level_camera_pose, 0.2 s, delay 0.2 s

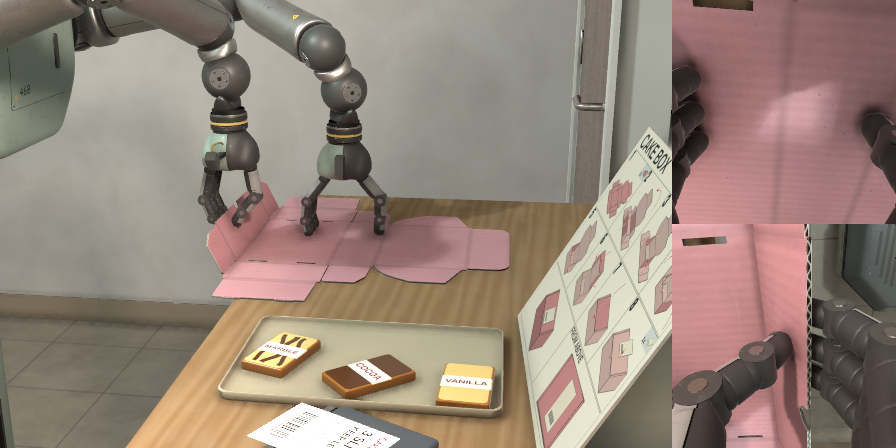R -173 454 1475, 1 100 -1, -99 2 16, 0, tips 0 -3 144, 23 13 146, 0 13 146, -23 12 146. L 7 489 1540, -1 100 1, 98 1 -18, 100, tips 0 59 145, 23 -58 147, 0 -58 147, -23 -58 147. Base. Camera 508, 0 30 95, 100 2 0
R457613619501600499401502516000t500500500i500500500m500500500r500500500 L502622635499600501598501482100t500500500i500500500m500500500r500500500 B500500500

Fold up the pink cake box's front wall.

R457614619501600499401501516000t500517490i500488496m500492497r500489496 L502614636499600499599500486072t500477500i500511501m500511501r500512501
